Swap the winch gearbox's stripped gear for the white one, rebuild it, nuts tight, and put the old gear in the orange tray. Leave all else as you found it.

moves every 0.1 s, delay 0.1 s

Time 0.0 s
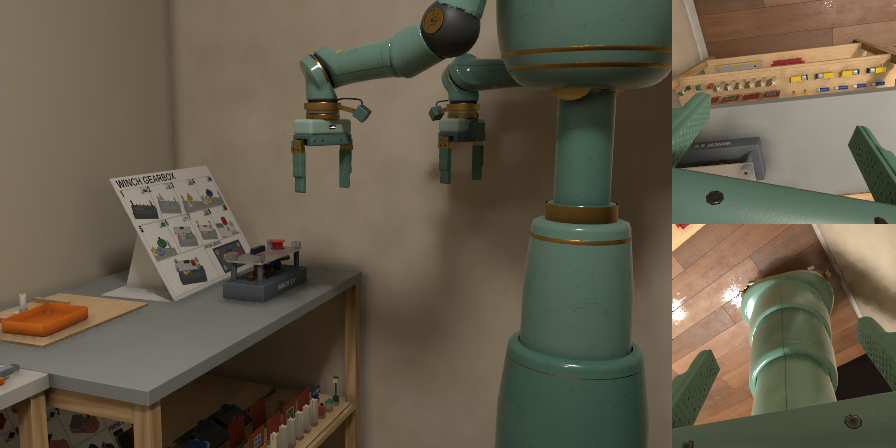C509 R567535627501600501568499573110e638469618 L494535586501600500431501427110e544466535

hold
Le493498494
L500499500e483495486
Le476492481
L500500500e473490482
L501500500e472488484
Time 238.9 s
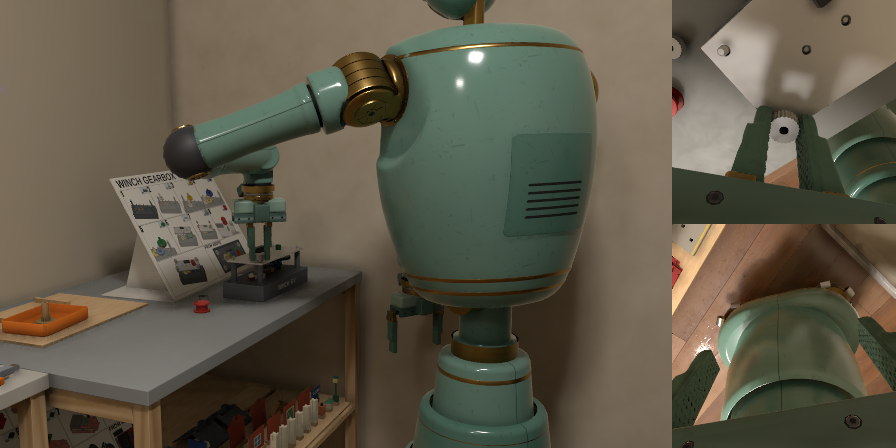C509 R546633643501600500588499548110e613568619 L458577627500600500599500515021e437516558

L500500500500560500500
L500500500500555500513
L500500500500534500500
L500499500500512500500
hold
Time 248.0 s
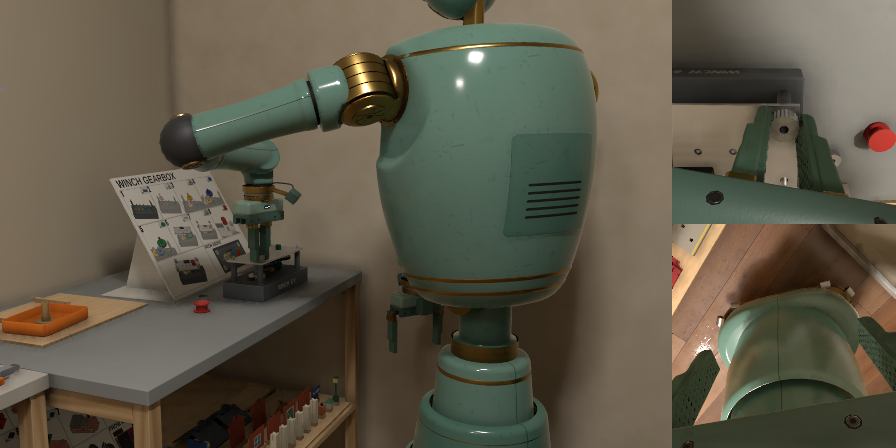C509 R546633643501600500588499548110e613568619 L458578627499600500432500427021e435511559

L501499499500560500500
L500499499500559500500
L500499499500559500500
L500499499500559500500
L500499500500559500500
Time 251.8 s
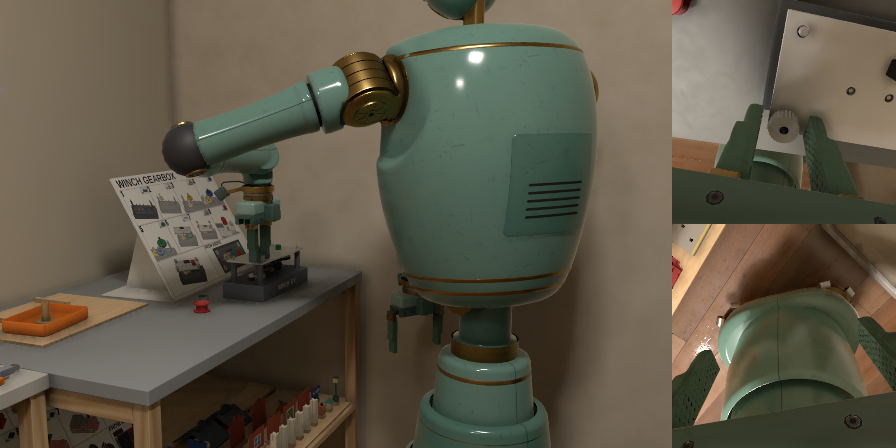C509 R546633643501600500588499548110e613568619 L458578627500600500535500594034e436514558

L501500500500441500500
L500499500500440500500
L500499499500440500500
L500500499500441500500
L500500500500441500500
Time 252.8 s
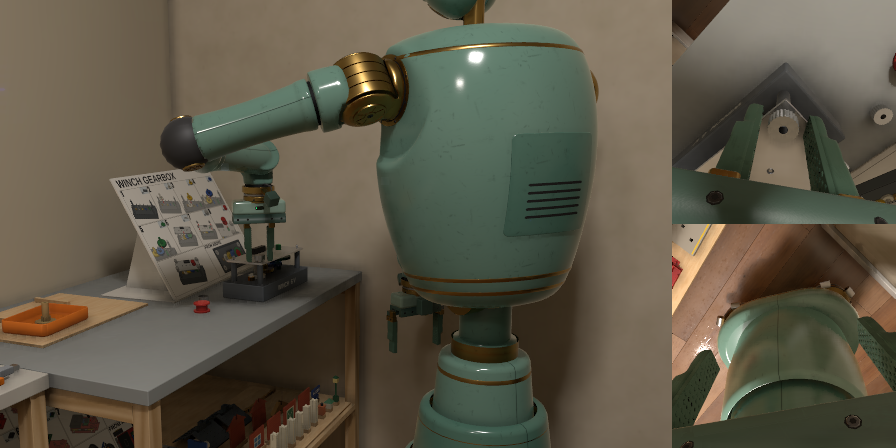C509 R546633643501600500588499548110e613568619 L458578627500600500405500469034e436512559

L500500499500445500466
L500500499500466500500
L500499500500488500500
hold
L500499500500504500500
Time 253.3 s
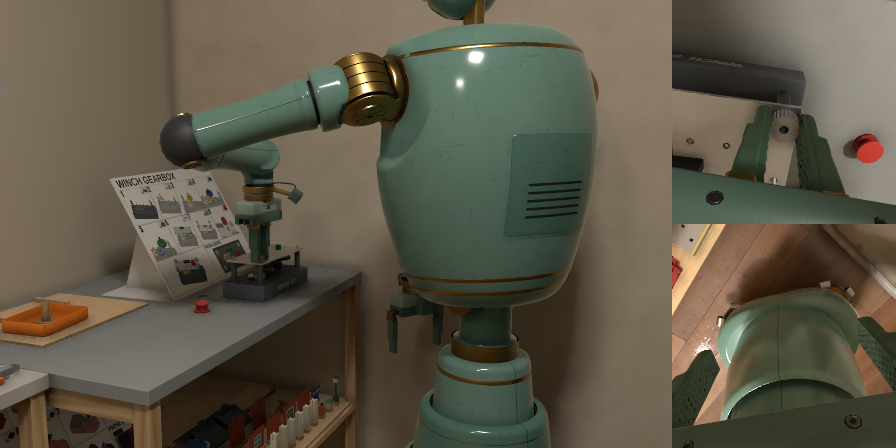C509 R546633643501600500588499548110e613568619 L458578627499600500452500412021e435511559

L500499500500525500500
L500500500500547500500
L500500500500558500500
L500500500500559500500
L500500500500559500500
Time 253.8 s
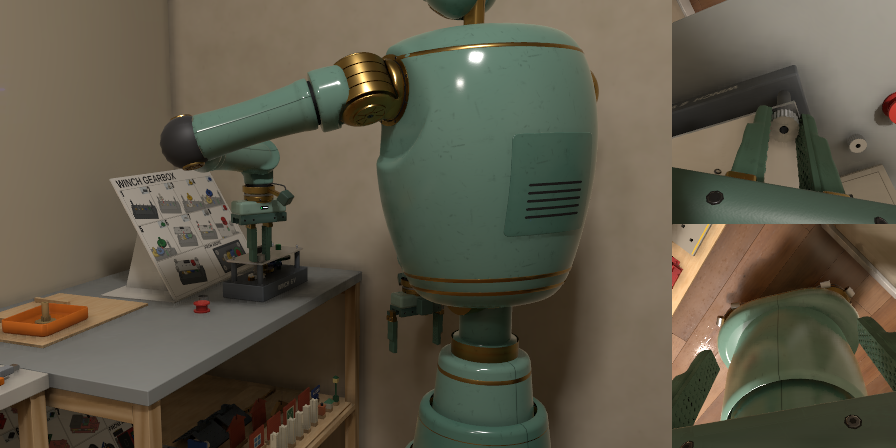C509 R546633643501600500588499548110e613568619 L458578627500600500411500454021e436512559

L500500500500559500500
L500500500500560500500
L500500500500560500500
L500500500500559500500
L500500500500559500500
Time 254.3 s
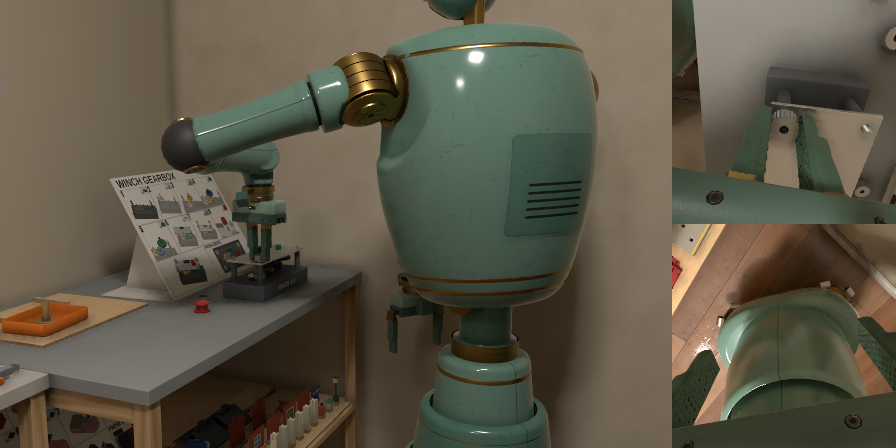C509 R546633643501600500588499548110e613568619 L458578627500600500420500560021e436513558

L500500500500560500500
L500500500500560500500
L500500500500559501500
L500500500500559501500
L500500500500559500500
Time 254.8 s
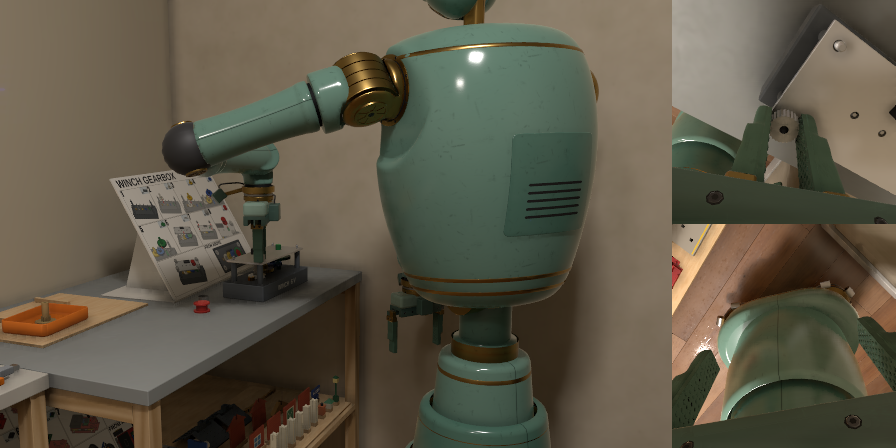C509 R546633643501600500588499548110e613568619 L459578627500600500518500598021e436514558

L500500500500560500500
L500500500500560500500
L500500500500559500500
L500500500500559500500
L500500500500559500500
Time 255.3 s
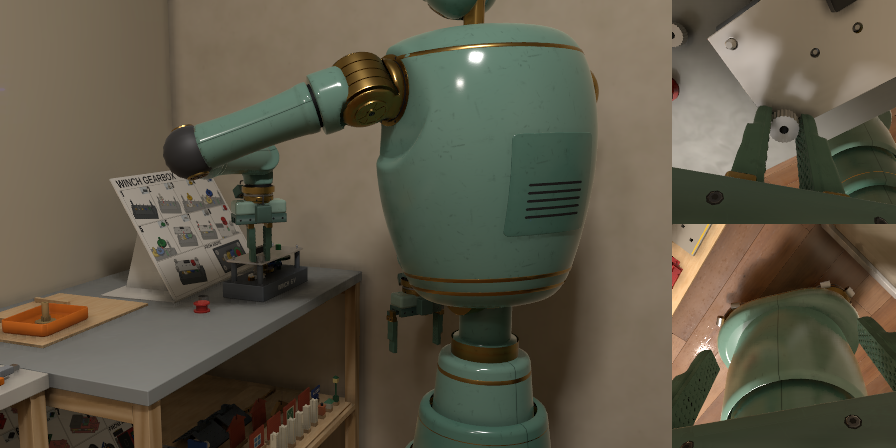C509 R546633643501600500588499548110e613568619 L458578627500600500597500526021e437516558

L500500500500560500500
L500500500500556500513
L500500500500535500500
hold
hold
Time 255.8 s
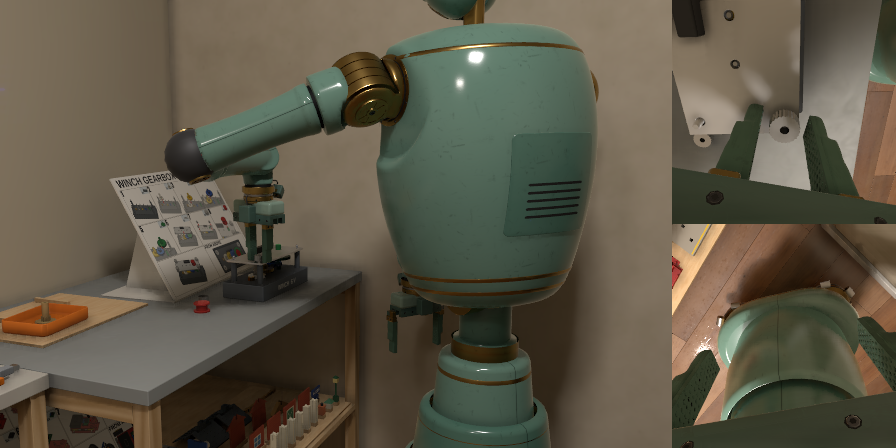C509 R546633643501600500588499548110e613568619 L458578627500600500576500435034e437517558

hold
L500499500
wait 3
L500500500500475500500
L500500500500450500500
L501499499500441500500
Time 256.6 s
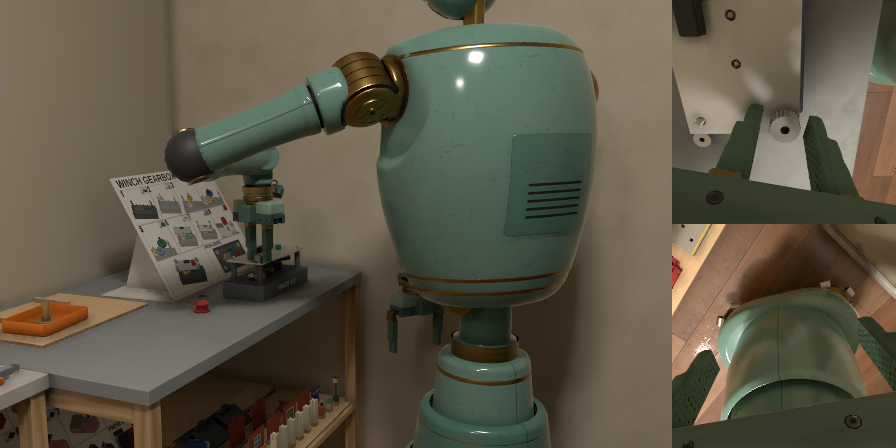C509 R546633643501600500588499548110e613568619 L458578627500600500584500446034e437517558

L501499499500441501500
L500499500500441501500
L500500500500441500500
L500500500500440500500
L501499500500440500500
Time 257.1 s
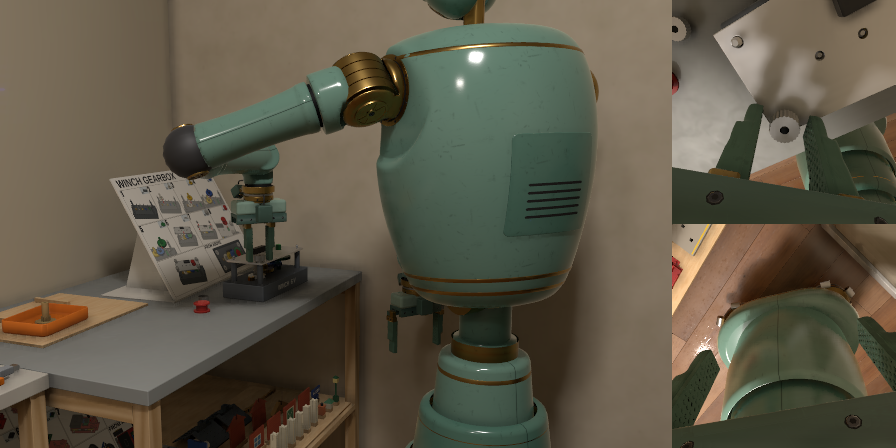C509 R546633643501600500588499548110e613568619 L458578627500600500579500561034e437515558

L501499500500441500500
L500500500500441500500
L500500499500441500500
L500499500500440500500
L500499500500440500500
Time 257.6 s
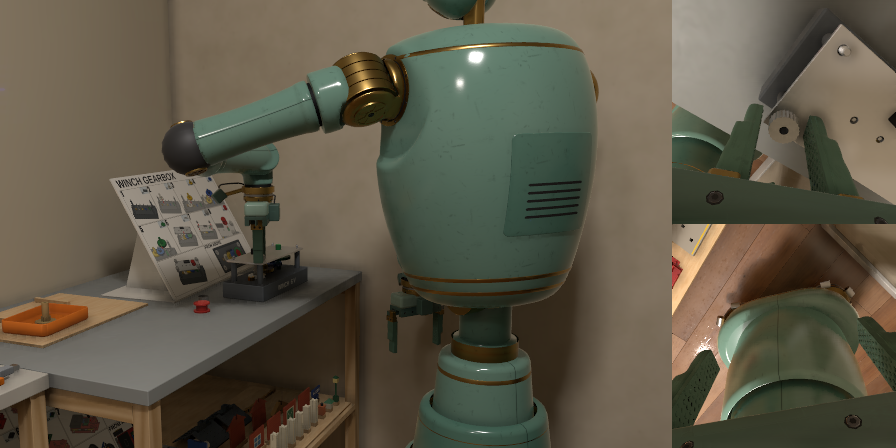C509 R546633643501600500588499548110e613568619 L458578627500600500491500600034e436514558

L500500500500441500500
L500500499500441500500
L500499500500440500500
L501499500500440500500
L501500500500445500466
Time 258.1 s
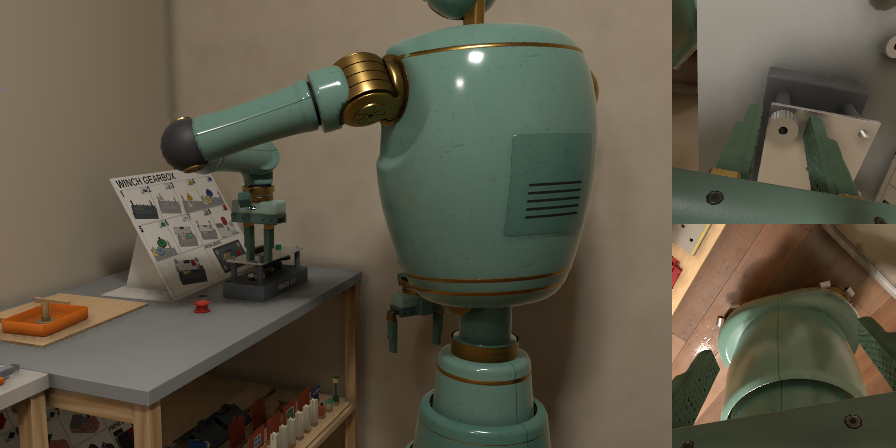C509 R546633643501600500588499548110e613568619 L458578627500600500406500534034e436512558

L500500500500466500500
L500500500500488500500
hold
L500500499500504499500
L500500499500525500500
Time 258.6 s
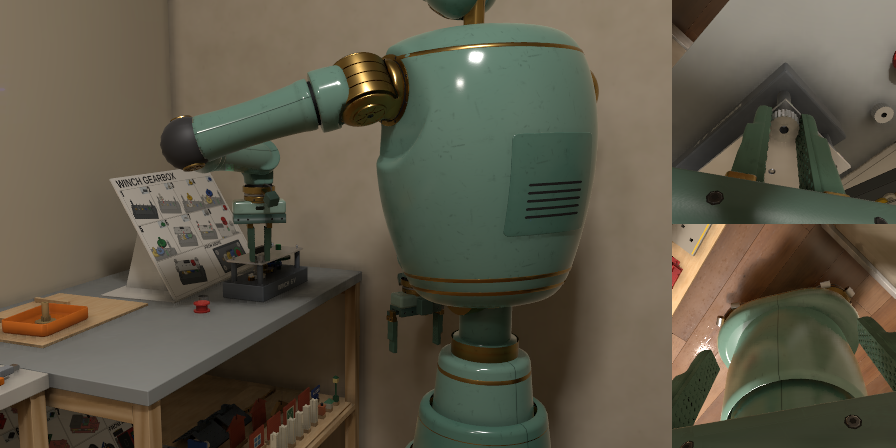C509 R546633643501600500588499548110e613568619 L458578627499600500402499482021e436512559

L500500499500548500500
L500499500500558500500
L500499500500559500500
L500499500500559500500
L500499500500560500500
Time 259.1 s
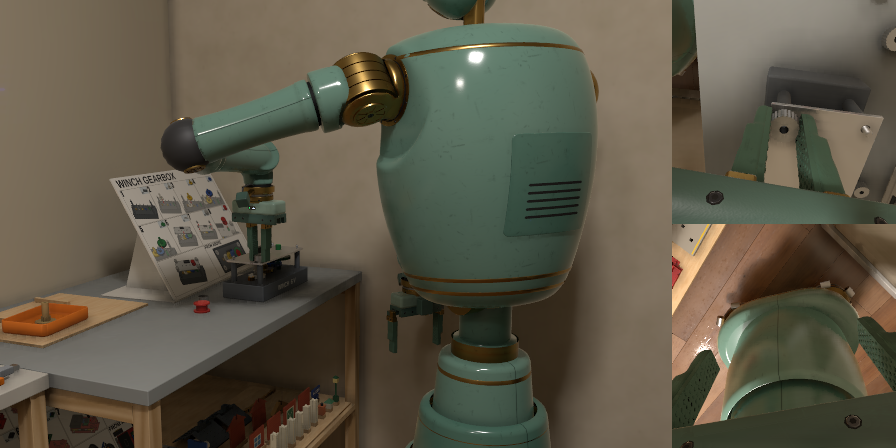C509 R546633643501600500588499548110e613568619 L458578627500600500419500559021e436513558

L500499500500560501500
L500500500500560501500
L501500500500560500500
L500500500500560500500
L500499500500560500500
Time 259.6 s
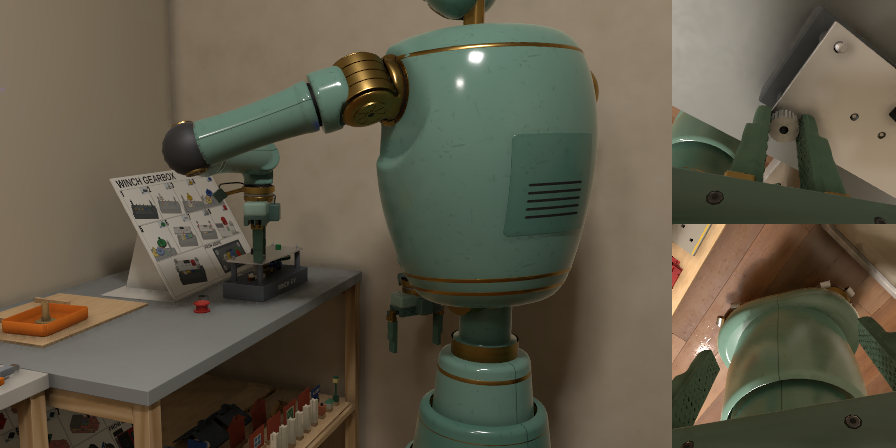C509 R546633643501600500588499548110e613568619 L458578627500600500517500598022e436514558

L501499499500560500500
L501500499500560500500
L500500500500560500500
L500500500500560500500
L500500500500560500500
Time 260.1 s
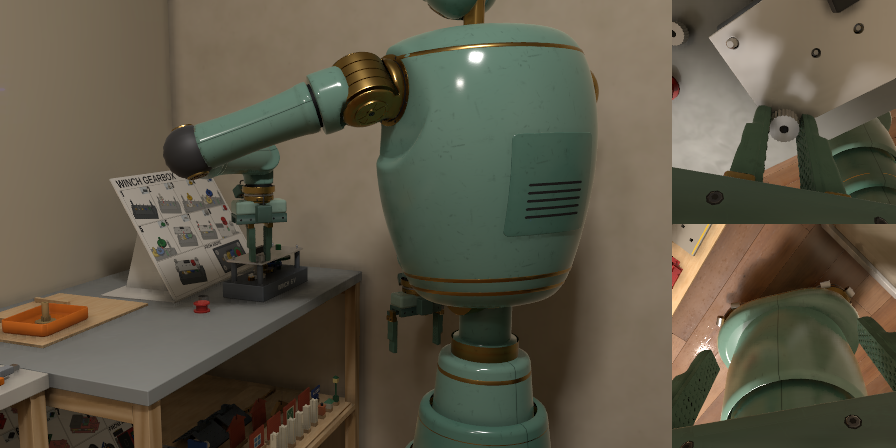C509 R546633643501600500588499548110e613568619 L458578627500600500596500527022e437516558

L500500500500561500500
L500499500500556500512
L500499500500535500500
L500500499500513500500
hold
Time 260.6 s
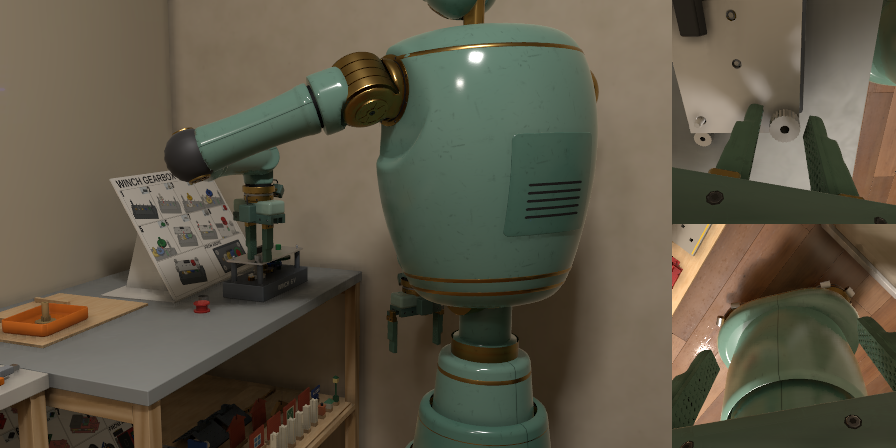C509 R546633643501600500588499548110e613568619 L458578627500600500577500436034e437517558

hold
hold
L500487501500497500500
L499477504500491500500
L497478511500473500500
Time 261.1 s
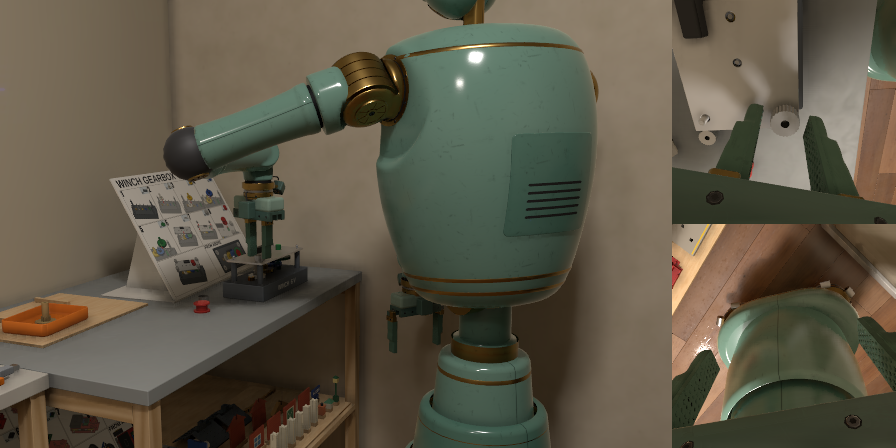C509 R546633643501600500588499548110e613568619 L458574627500600500578500437034e437516558

L495485518500455500500
L493493523500446500500
L492498525500445500500
L492500525500445500500
L492500525500445500500
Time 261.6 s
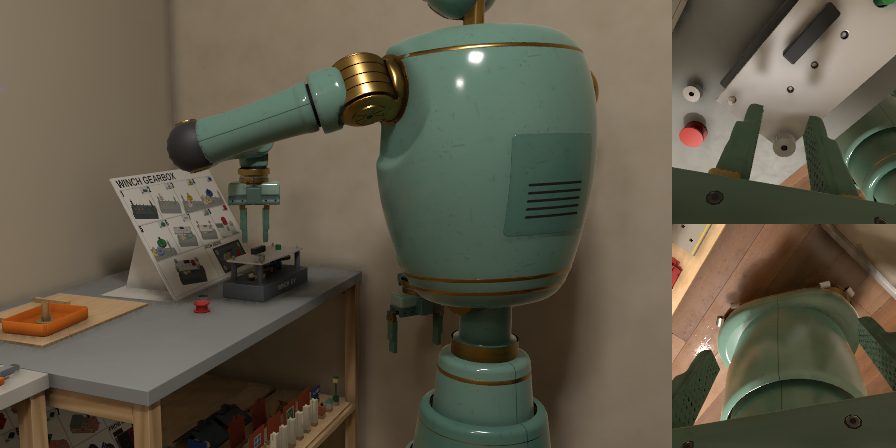C509 R546633643501600501588499548110e613568619 L455569638500600500598500519034e436513567

L492500526501445500500
L492500526501445501500
L492500525500446501500
L492500525500446500500
L492500526501445500500
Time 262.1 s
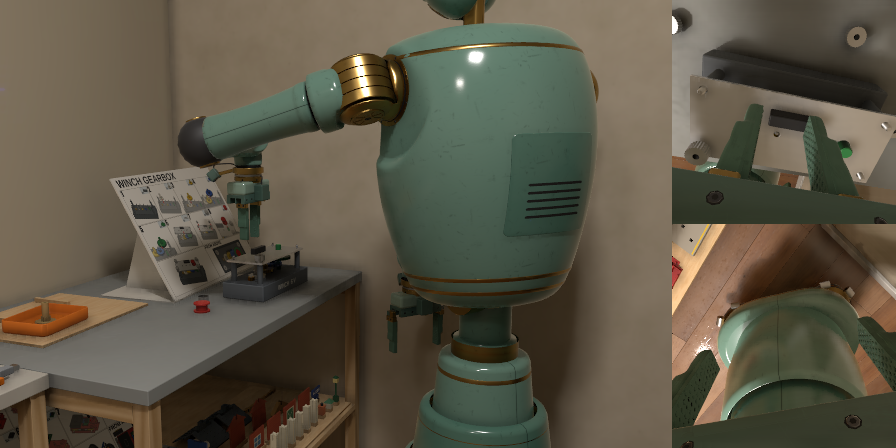C509 R546633643501600501588499548110e613568619 L450570652500600499534500594034e439512579

L492500525501445501500
L492500525500445501500
L492500525500445500500
L492502525501446500500
L492505524501446501500
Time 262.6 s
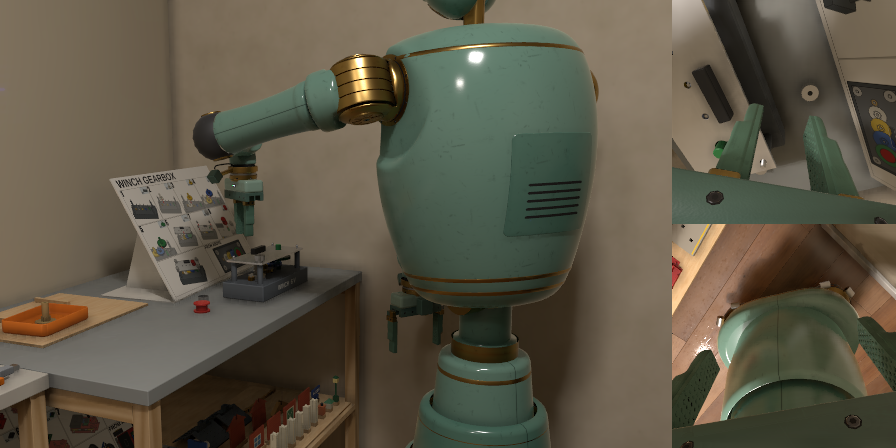C509 R546633643501600501588499548110e613568619 L445570666500600500436501577034e443510592

L494512519500445501500
L496519512500445500500
L498524505501446500500
L499527501501446501500
L501527500501445500500
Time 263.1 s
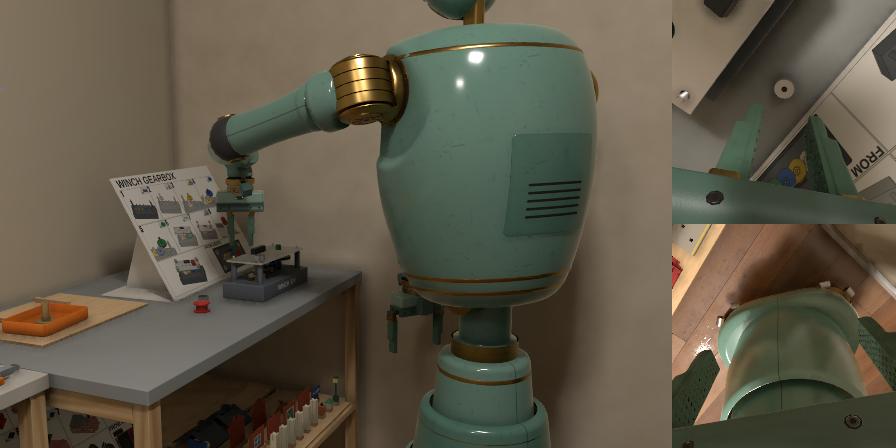C509 R546633643501600500588499548110e613568619 L443579673500600500401500484034e449511602

L501526500500445500500
L500526500500447500500e507507505
L500524499501452500500e506506504
L500514499501470500500e503504502
Le501502501
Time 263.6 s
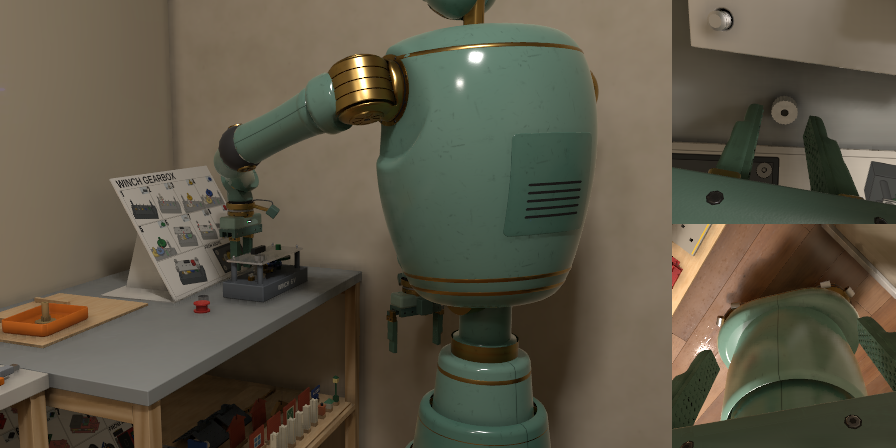C509 R546633643501600500588499548110e613568619 L443593673500600500455500411034e453516605

L500499500500499500500
hold
hold
L500508500
L500515500
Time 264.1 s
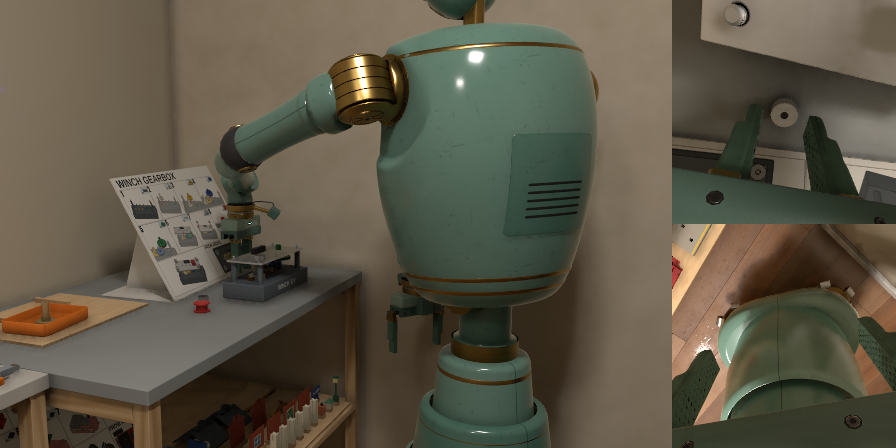C509 R546633643501600500588499548110e613567619 L443594674500600500459500409034e454516605

L500514500
L500508499500500501466
L500503499
hold
hold
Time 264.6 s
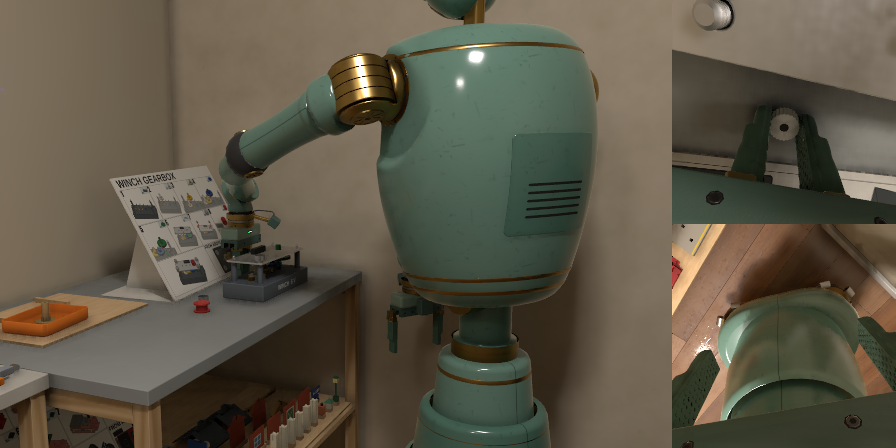C509 R546633643501600500588499548110e613567619 L443599673500600500459500409021e456519606

L500500500
L500493500
L501483500500498500500
L500469500500491500500
L500460499500484499500
L500454499500479499500
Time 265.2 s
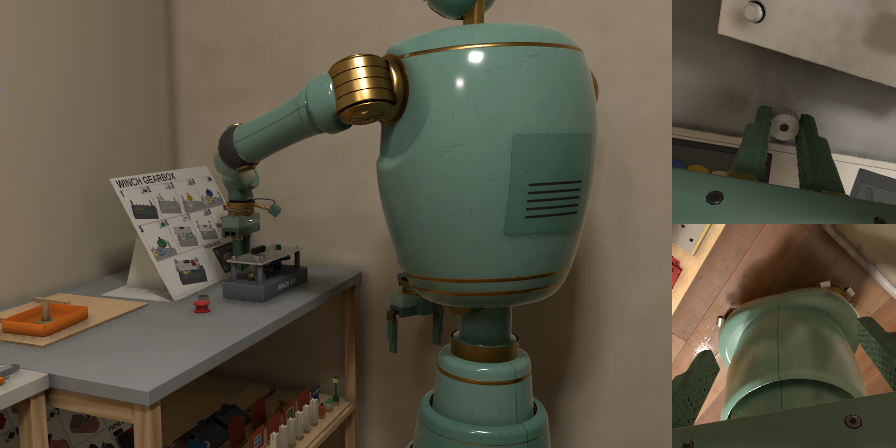C509 R546633643501600500588499548110e613567619 L443589674499600500467500406021e453516604

L502452499500475500500
L506453500499474500500
L512459500499474499500
L526477500500474499500e496482501
L539497500500475499500
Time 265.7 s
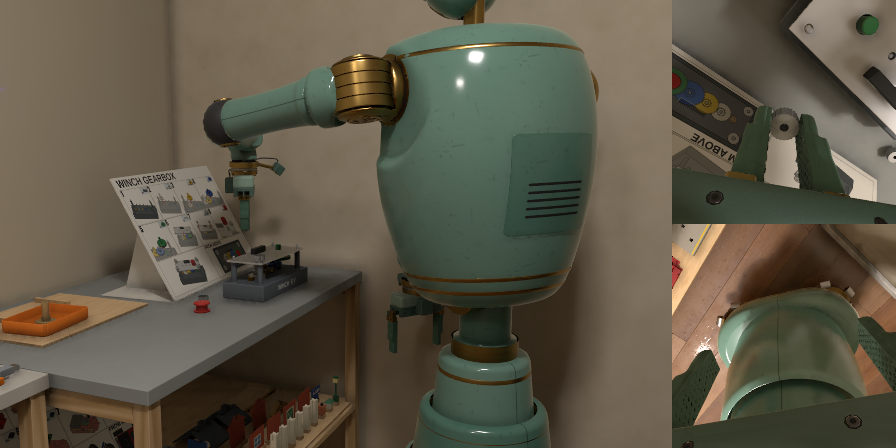C509 R546633643501600500588499548110e613567619 L446566674500600501513501401021e446504601

L539506500499479500500
L531506501499484500500
L517503500500491499500
L506501499
hold
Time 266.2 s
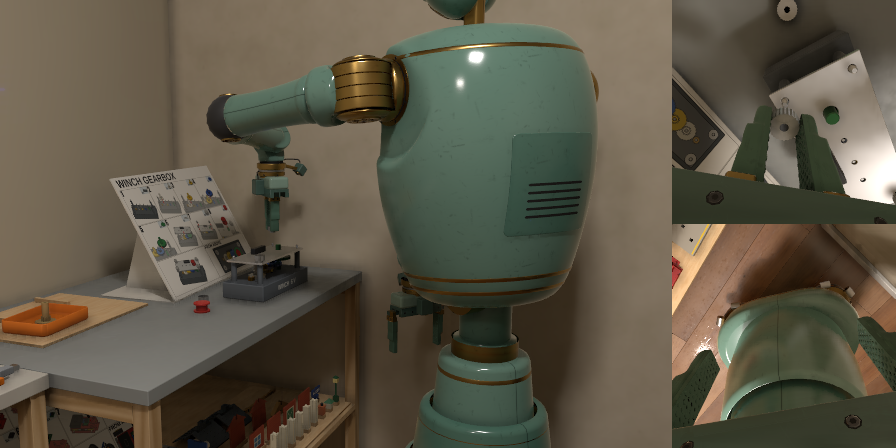C509 R546633643501600500588499548110e613568619 L462569674500600500541500409021e447501603

hold
L500508500500491500500
L499516500500483500500
L499516500500488501500
L500511499
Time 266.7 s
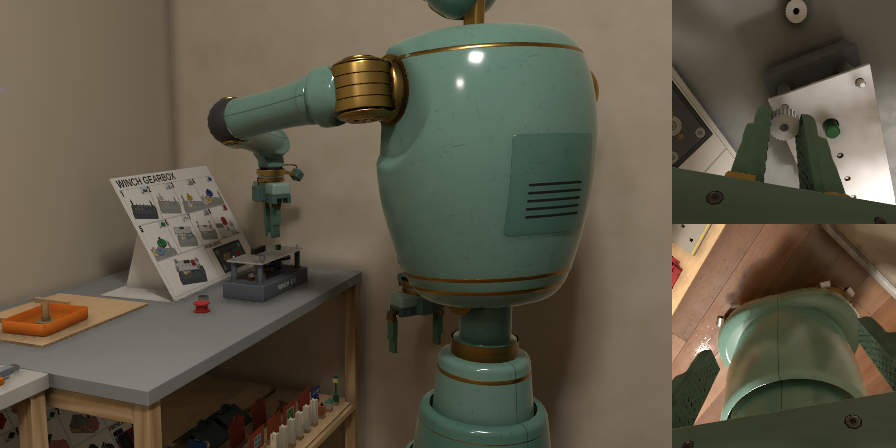C509 R546633643501600500588499548110e613568619 L461573674500600500554500416021e448503604

L501507499
L500504500501504500500
L500502500501525500500
L500500500500547500500
L500500500500557500500
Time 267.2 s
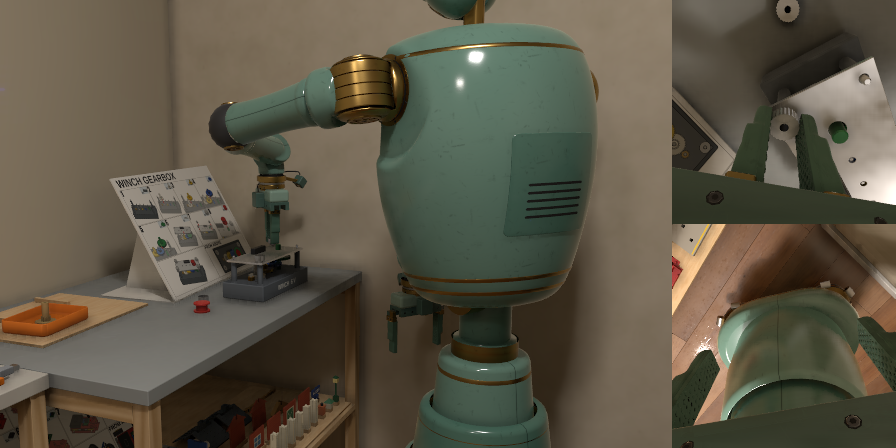C509 R546633643501600500588499548110e613567619 L461576674500600500532500405021e449505604

L500500501500559500500
L500500501500559500500
L500500501500559500500
L501500500500559500500
L501500500500559500500
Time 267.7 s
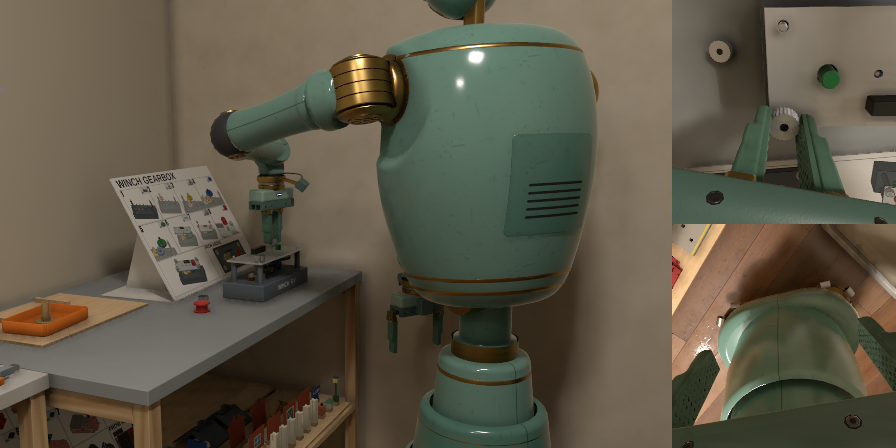C509 R546633643501600500588499548110e613568619 L462576674500600500430500429021e449509603

L501500500500560500500
L501500500500560500500
L501500500500559500500
L501500500500559500500
L501500500500559500500
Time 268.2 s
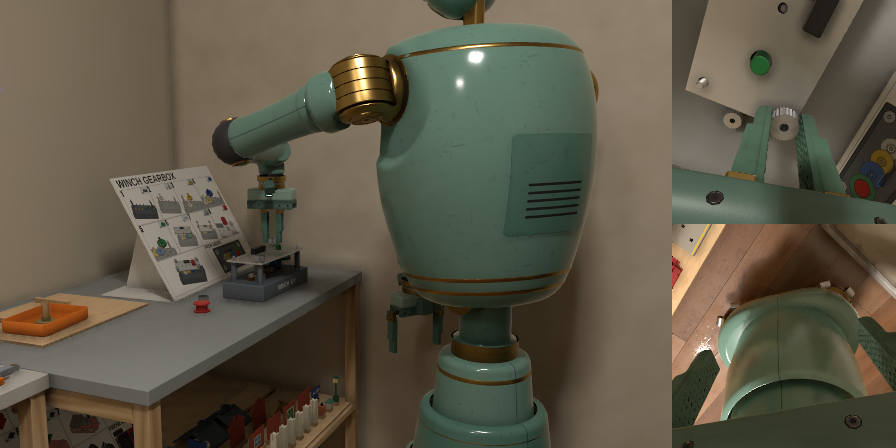C509 R546633643501600500588499548110e613568619 L462576674500600500405500533021e450513603

L501500500501559500500
L501500500501560500500
L500500500500560500500
L500500499500559501500
L500500499501559501500
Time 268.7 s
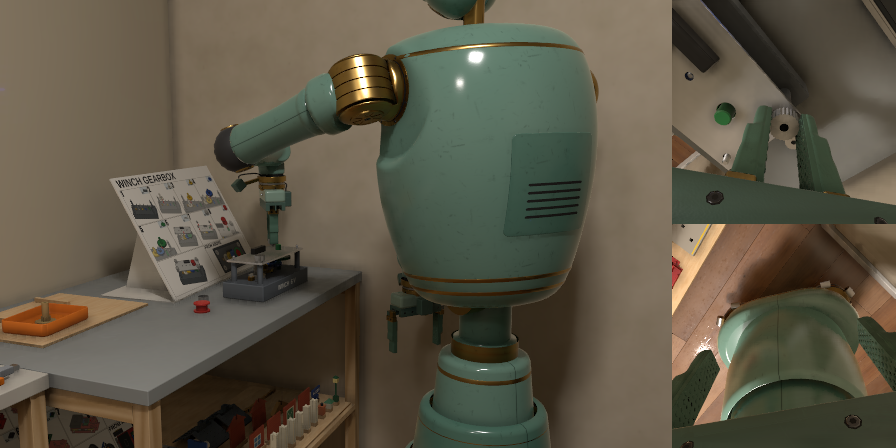C509 R546633643501600500588499548110e613568619 L462576674500600500488500599021e451516602

L500500500500559500500
L500500500500559500500
L500500500500559500500e500502499
L500500500500560500500
L499500500500560500500
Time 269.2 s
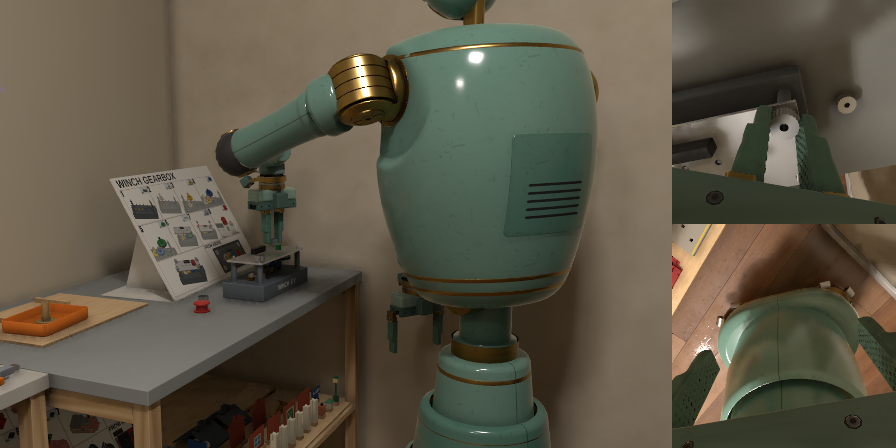C509 R546633643501600500588499548110e613568619 L462576674500600500590500544021e452519602

L499500500500559500500
L499500500500559500500
L499500500500555500513
L499500500500534500500
L500500500500512500500
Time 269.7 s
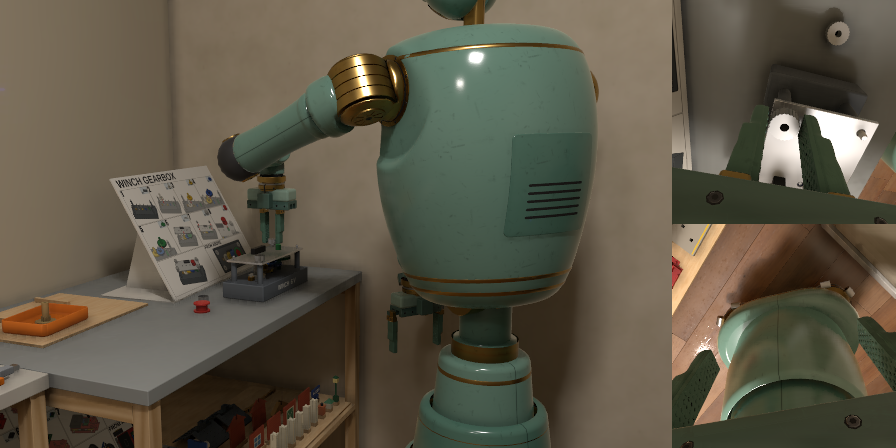C509 R546633643501600500588499548110e613568618 L461577674500600500589500454034e453521601

hold
hold
hold
L500500500500475500500
L500500500500450500500
L500500500500441500500
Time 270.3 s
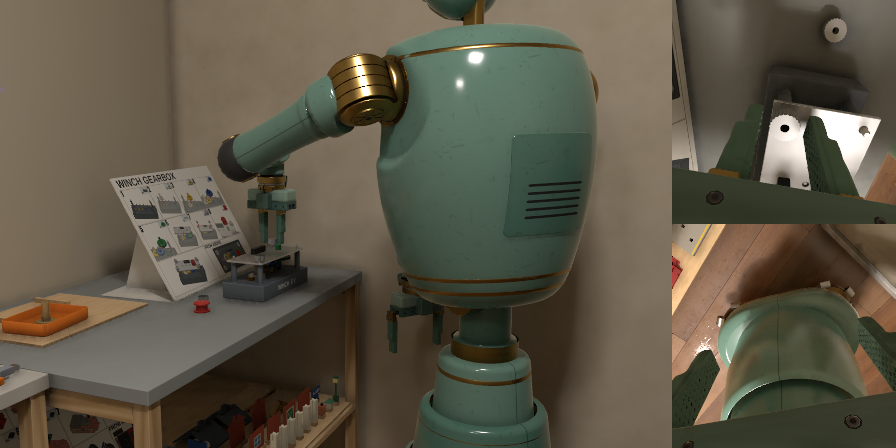C509 R546633643501600500588499548110e613568619 L462577674500600500593500463034e453521602

L501500500500441500500
L501500499500441500500
L500500499500441500500
L500500500500440500500
L500500500500440500500
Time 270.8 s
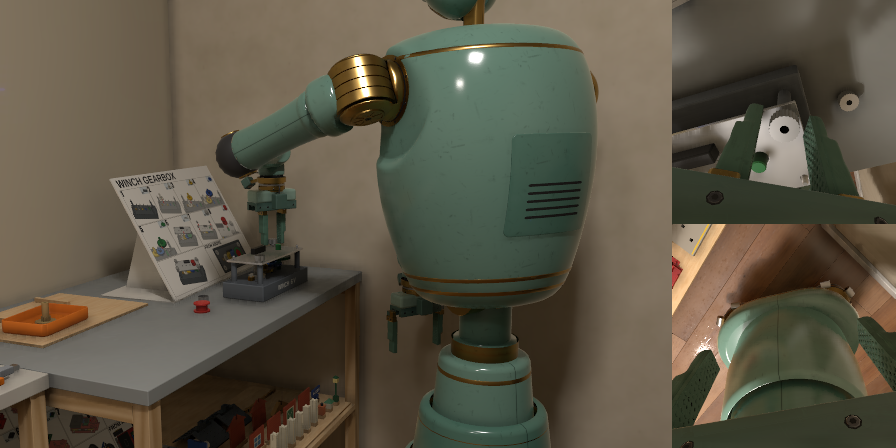C509 R546633643501600500588499548110e613568619 L462577674500600500574500567034e452519602

L501499500500441500500
L501499500500441500500
L500500499500441500500
L500499500500441500500e498492501
L501499500500441500500
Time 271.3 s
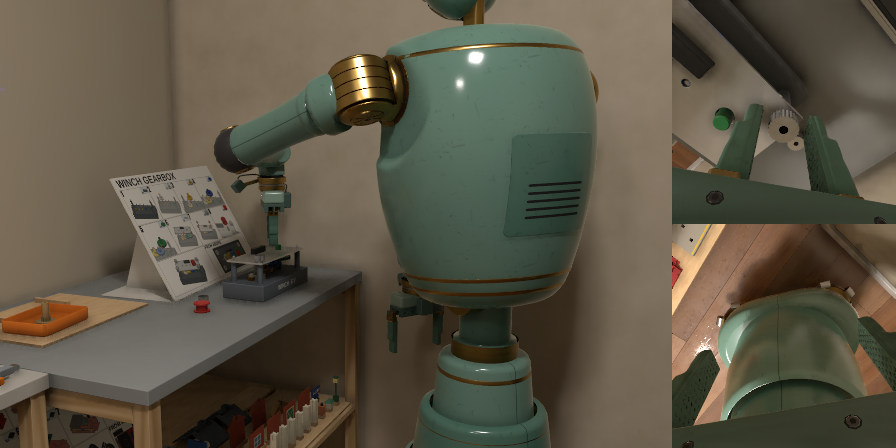C509 R546633643501600500588499548110e613568619 L462577674500600500472500596034e451517602

L501500500500440500500
L500500499500440500500
L500499499500441499500
L500499500500441499500
L500499500500441500500
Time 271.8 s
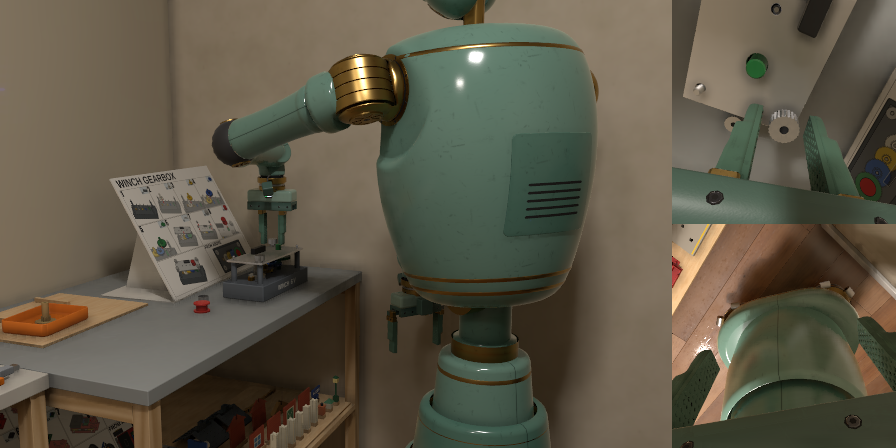C509 R546633643501600500588499548110e613567619 L462577674500600500401500516034e450513602

L501500500500441500500
L500500499500440500500
L500499499500440500500
L500499500500445500466
L500500500500466500500
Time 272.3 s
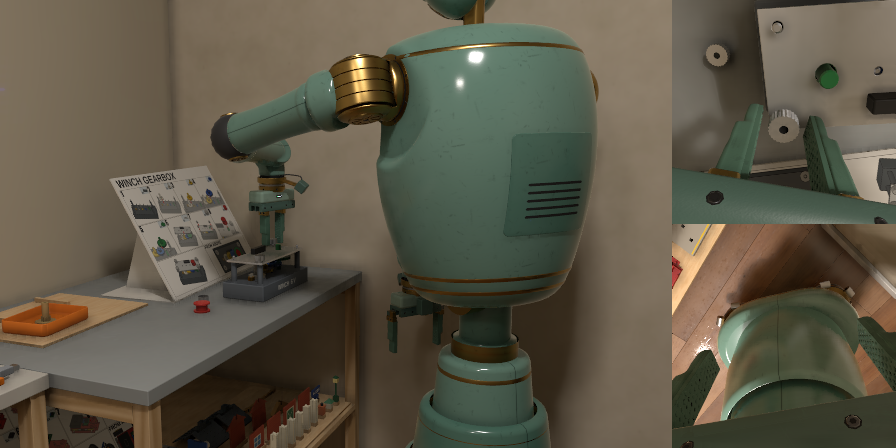C509 R546633643501600500588499548110e613567619 L462577674500600500452500412032e449510603

L500499500500488500500
hold
L500499500500504500500
L500499500501525500500
L500499500500548500500
